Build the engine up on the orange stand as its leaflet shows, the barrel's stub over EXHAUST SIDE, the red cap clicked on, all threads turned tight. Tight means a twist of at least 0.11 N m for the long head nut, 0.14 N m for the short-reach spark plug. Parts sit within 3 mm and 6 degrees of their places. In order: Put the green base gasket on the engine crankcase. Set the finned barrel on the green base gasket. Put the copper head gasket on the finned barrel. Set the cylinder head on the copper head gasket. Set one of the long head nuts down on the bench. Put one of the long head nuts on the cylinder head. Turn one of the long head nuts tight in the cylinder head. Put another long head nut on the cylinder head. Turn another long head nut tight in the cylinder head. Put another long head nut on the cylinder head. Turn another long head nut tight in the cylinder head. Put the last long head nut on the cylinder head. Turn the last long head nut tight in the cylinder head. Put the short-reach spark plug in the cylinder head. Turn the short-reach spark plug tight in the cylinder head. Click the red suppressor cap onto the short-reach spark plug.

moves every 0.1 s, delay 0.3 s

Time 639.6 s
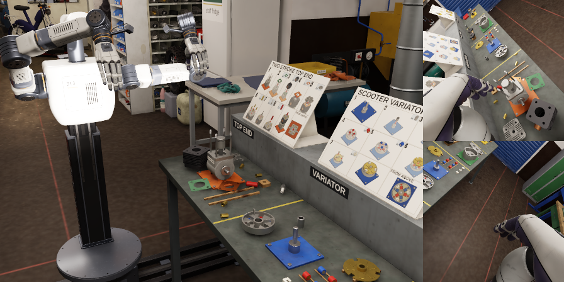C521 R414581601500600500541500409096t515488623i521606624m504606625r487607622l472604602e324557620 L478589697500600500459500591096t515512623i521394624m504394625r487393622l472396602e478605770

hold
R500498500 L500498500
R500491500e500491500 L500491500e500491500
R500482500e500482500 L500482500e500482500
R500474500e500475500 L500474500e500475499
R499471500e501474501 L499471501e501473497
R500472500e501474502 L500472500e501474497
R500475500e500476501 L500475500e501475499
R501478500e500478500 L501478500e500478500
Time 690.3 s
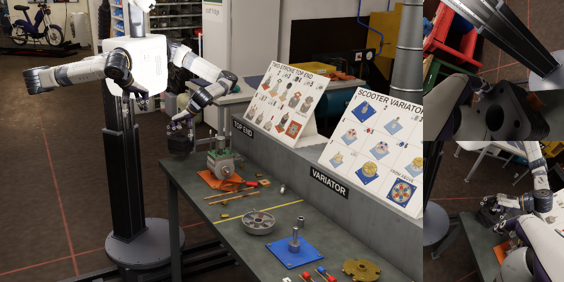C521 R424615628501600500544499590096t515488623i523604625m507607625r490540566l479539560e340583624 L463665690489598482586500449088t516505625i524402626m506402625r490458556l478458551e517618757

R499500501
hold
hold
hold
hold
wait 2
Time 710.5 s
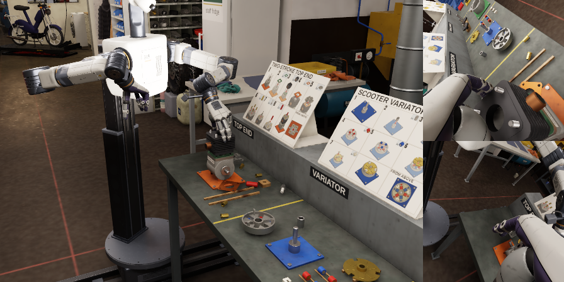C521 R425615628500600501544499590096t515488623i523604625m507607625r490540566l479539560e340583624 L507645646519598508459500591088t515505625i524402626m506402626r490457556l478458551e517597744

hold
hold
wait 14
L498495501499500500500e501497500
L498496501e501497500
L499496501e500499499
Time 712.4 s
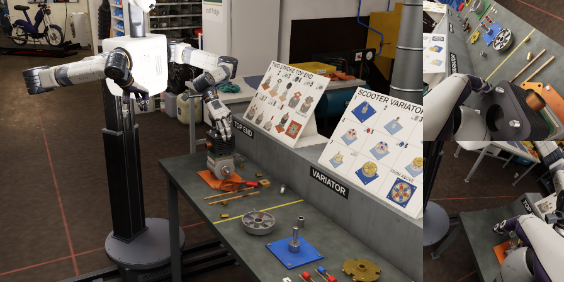C521 R424615628500600500544499590096t515488623i523604625m507607625r490540566l479539560e340583624 L507645646519598508459501591088t516505625i524402626m506402626r490457556l478458551e517596744

L499496501e500499500
L499496501e500497499
L499496501e500498499
L499496501e500498499
Le500498499
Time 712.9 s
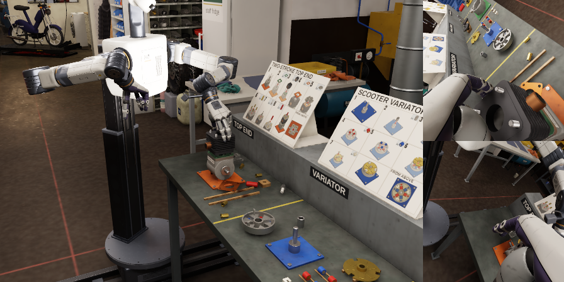C521 R424615628500600500544499590096t515488623i523604625m507607625r490540566l479539560e340583624 L507645646519598507459501591088t516505625i524402626m506403626r490457556l478458551e517596744

hold
L498495501
hold
L498496501
L498496500
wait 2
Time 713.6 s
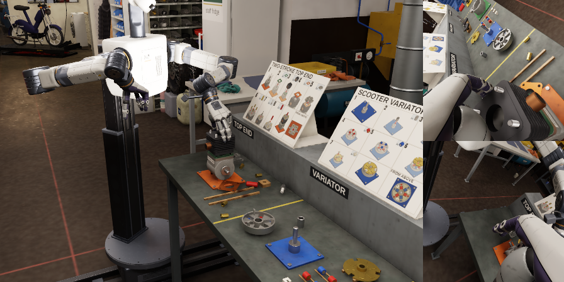C521 R424615628500600500544499590096t515488623i523604625m507607625r490540566l479539560e340583624 L507646646519598507459501591088t515505625i524402626m506403626r490457556l478458551e517596744

L499496500
L499496501
L500496501
hold
L499497501
L499499501
L498502501
L499504501
L499506501500500499500
hold
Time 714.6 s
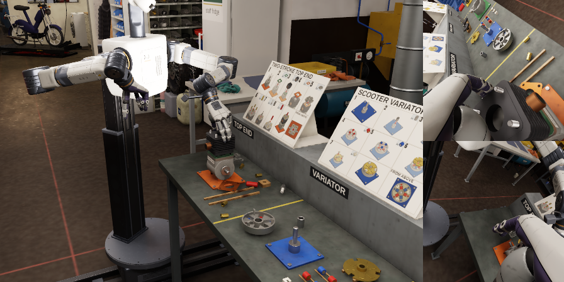C521 R424615628501600500544499590096t515488623i523604625m507607625r490540566l479539560e340583624 L507646646519598507459501591088t515505624i524402626m506403626r490457556l478458551e517596744

hold
L500506502
hold
hold
hold
hold
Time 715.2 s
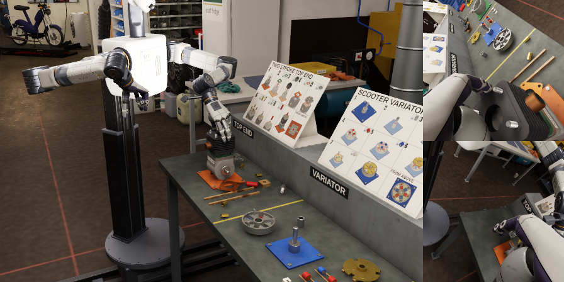C521 R424615628501600500544499590096t515488623i523604625m507607625r490540566l479539560e340583624 L506646646520598507459502591088t514505624i523402626m506402626r490457556l478458551e517597744

hold
hold
hold
L500498502
L500492502t503468501i500520501m500517498
L500491501
L499491501499500500500
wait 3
Lt499468501
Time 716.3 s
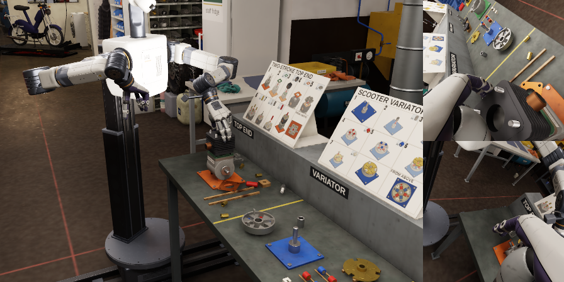C521 R425615628500600501544499590096t515488623i523604625m507607625r490540566l479539560e340583624 L507646646519598507459501591088t517506624i524403626m506403626r490457556l478458551e517596744

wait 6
Lt498468501i499519502m499516499
hold
hold
hold
hold
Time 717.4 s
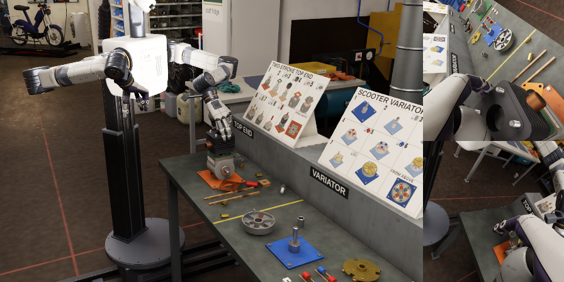C521 R424615628500600500544499590096t515488623i523604625m507607625r490540566l479539560e340583624 L507645646519598507459502591088t516506624i525403626m506403626r490457556l478458551e517596744

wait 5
L499495501
L499496501501500500500
hold
L499497500
hold
L500496501
L499495502
hold
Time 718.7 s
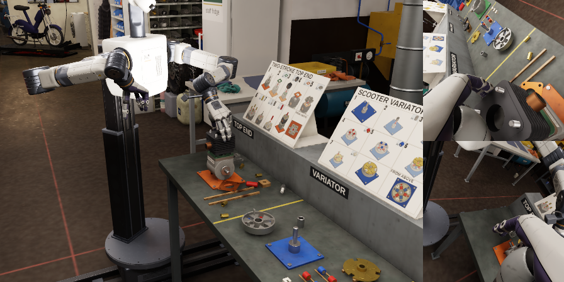C521 R424615628500600500544499590096t515488623i523604625m507607625r490540566l479539560e340583624 L507645646519598508459501591088t516506624i525403626m506403626r490457556l478458551e517596744

L498495502
L497496501
hold
L497496500t497468501
hold
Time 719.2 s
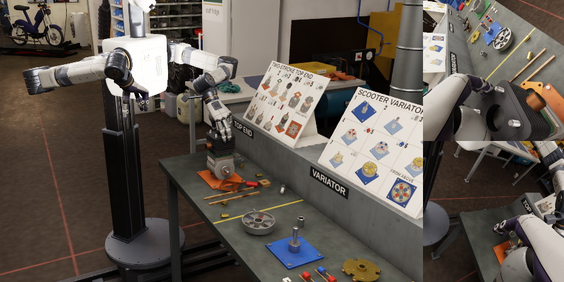C521 R424615628500600500544499590096t515488623i523604625m507607625r490540566l479539560e340583624 L507646646519598508459501591088t516505624i525403626m506403626r490457556l478458551e517597744

L499496500
hold
L500496500
hold
L500496501
L500496502
L500497502t500468501i498519501
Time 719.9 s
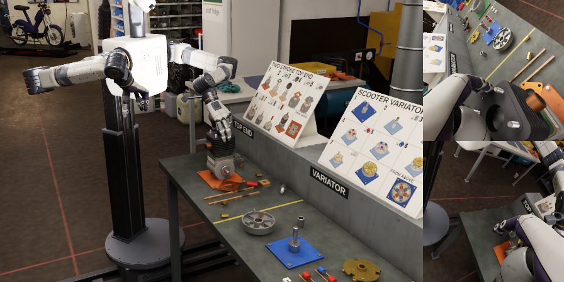C521 R424615628500600500544499590096t515488623i523604625m507607625r490540566l479539560e340583624 L507646646519598508459501591088t515506624i525403626m506403626r490457556l478458551e517597743

L499499502
L498502501
L499504501
L499506501e500502501
Le500503501
Le500502500
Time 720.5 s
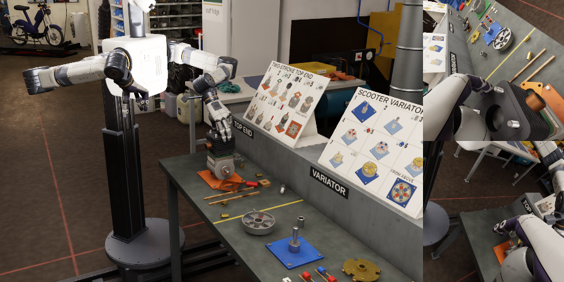C521 R424615628501600500544499590096t515488623i523604625m507607625r490540566l479539560e340583624 L507646646519598507459501591088t515505624i524403626m506403626r490457556l478458551e517597744

hold
hold
Lt503468501m500517499
hold
hold
